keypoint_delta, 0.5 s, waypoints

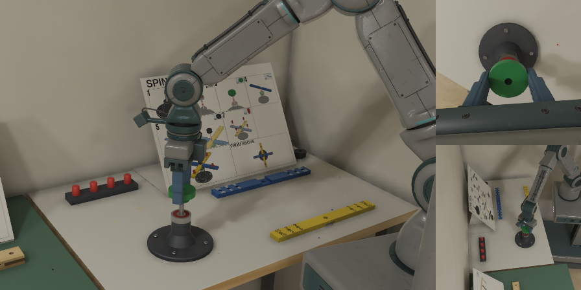R -48 517 1040, 0 100 1, 18 -1 98, 53. Camera 641, 2 37 93, 100 -5 0

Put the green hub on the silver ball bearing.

R500513500501499510497500490
